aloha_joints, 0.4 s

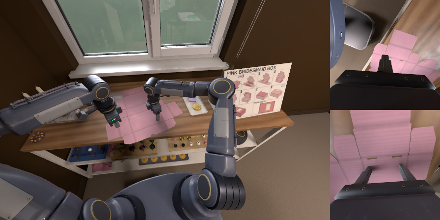R joints 14 61 54 83 -66 79 -45, 524 -72 14, 0 0 -100, -98 -18 0, 80. L joints 29 36 71 103 -49 85 -12, 408 127 137, 0 0 -100, 93 36 0, 0. Torso joints 376. Base. Head -14 50. Camera 46 -18 625, 62 -15 -77, -24 -97 0
[0.503, 0.635, 1.238, 1.798, -0.851, 1.480, -0.213, 0.00, 0.238, 1.067, 0.947, 1.455, -1.147, 1.384, -0.792, 0.73, 0.376, 0.000, 0.000, 0.000, -0.243, 0.874]

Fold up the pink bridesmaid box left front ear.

[0.529, 0.655, 1.219, 1.812, -0.881, 1.452, -0.244, 0.01, 0.230, 1.091, 0.926, 1.441, -1.155, 1.362, -0.756, 0.73, 0.375, 0.000, 0.000, 0.000, -0.243, 0.874]
